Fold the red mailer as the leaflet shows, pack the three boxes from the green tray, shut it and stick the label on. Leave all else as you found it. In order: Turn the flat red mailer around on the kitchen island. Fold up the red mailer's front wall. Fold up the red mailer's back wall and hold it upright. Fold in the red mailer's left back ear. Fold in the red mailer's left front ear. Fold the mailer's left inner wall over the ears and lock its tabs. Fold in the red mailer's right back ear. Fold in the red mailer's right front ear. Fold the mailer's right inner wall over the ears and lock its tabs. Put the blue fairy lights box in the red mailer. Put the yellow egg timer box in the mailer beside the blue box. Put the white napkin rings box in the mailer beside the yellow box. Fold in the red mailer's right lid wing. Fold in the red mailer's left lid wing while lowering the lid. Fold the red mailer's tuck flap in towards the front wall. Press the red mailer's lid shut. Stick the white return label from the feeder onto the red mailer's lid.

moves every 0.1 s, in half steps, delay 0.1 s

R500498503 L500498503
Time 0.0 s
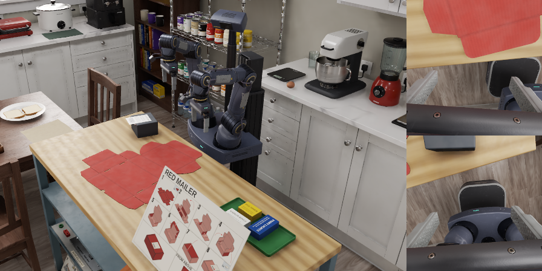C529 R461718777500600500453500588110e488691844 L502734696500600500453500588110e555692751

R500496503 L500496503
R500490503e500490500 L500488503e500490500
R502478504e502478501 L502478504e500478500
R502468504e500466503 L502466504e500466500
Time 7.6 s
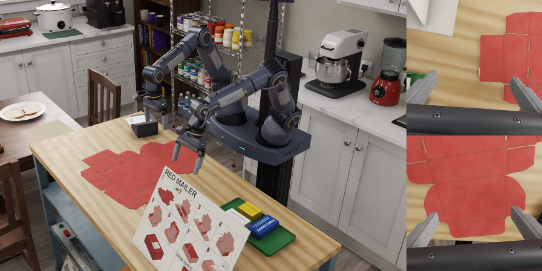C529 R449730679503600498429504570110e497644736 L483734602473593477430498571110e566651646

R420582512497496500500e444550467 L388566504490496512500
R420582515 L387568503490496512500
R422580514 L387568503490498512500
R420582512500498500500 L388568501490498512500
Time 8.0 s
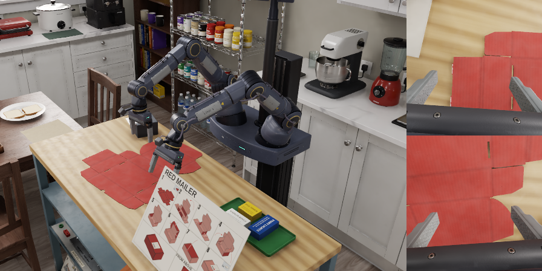C529 R435745682504600497428505569110e488652732 L462746603467590471429497570110e552661646

R421586511500496500500 L389570503491498511500
R434590511 L405578502492498509500
R452594508497498500500 L426588502492500509500
R475574505 L459572500
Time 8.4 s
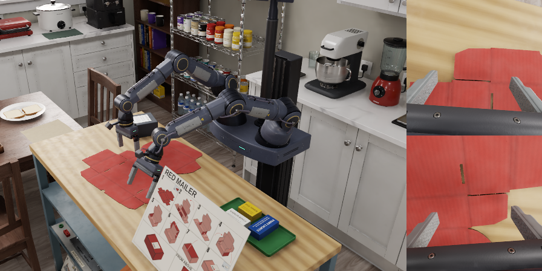C529 R419766684505600497426505567110e473671727 L439765604462586466428496569110e531686650

R493550502 L486550499
R503520500 L501518498
L503516500500500500500
hold
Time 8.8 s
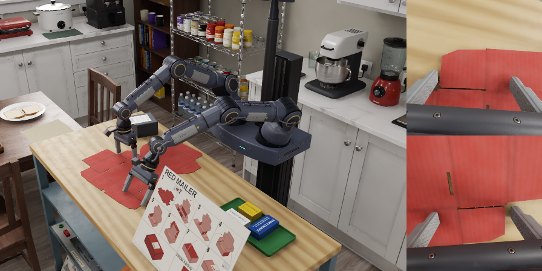C529 R417770684502600498426503567109e472674725 L437769604460584464428496570109e529692651

hold
R508510491 L504508514
R511506483 L510502526503498500500
R518506478495494496500 L528502526507494498500
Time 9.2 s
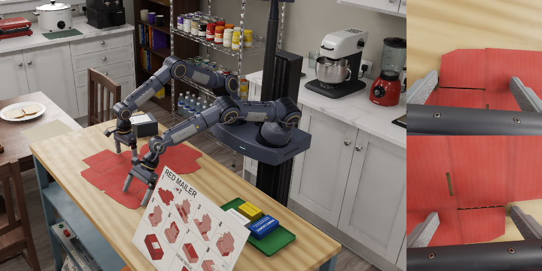C529 R417770684502600499427503568110e472674725 L438769606461584463428497569110e529690652

R526506477495486496500 L544502515510490498500
R535504477495482496500 L561502504512484495500
R540504473495480496500 L571502504514482493500
R545504470495478496500 L581504505515480491500
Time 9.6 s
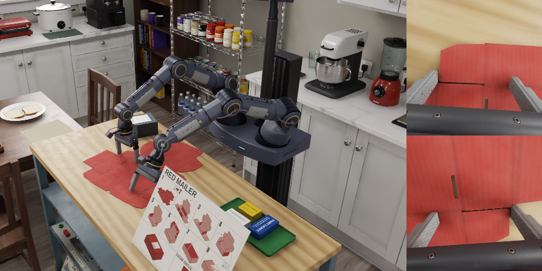C529 R420770681502600499421503561110e474673724 L448769607468588465422496563110e532681652

R547504468497476495500 L589504505515478491500e534458484
R550504464497474495500 L596504506516474493500
R553504461497472495500 L601504505518472491500
R554504459497468495500 L606504509520472491500
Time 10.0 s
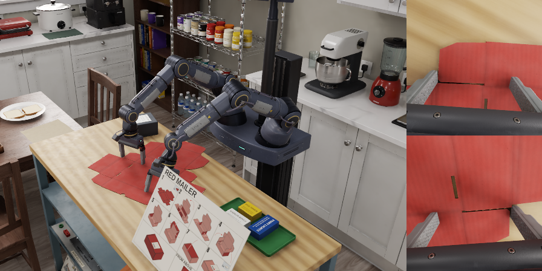C529 R428770676503600499412503548110e476671722 L467770607479593469412496548110e540671650

R554504456497466495500 L605506511522470492500
R553504451497464495500 L608506513524466493500
R552504447497464495500 L609506515525466495500
R554504441497462495500 L610508517525466495500
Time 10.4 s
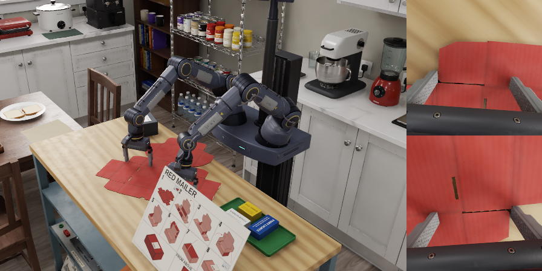C529 R435770669503600500404503528110e479672719 L488770609489597479404495527110e550663646

R552504442497462495500 L606508519527466496500
R549504440497460495500 L598508523528464497500
R544504433497458495500 L592508524527462499500
R539504434497458495500 L579508526520462501500
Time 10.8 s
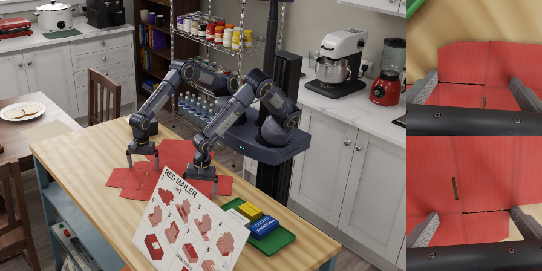C529 R441770658503600501400503504110e481676714 L507770613495600495400495502109e561657643

R538506438498462496500 L571508527512464502500
R537506442498464496500 L562508528504468501500
R535504451498468493500 L549506525502474501500
R528504469 L529506518502484501500
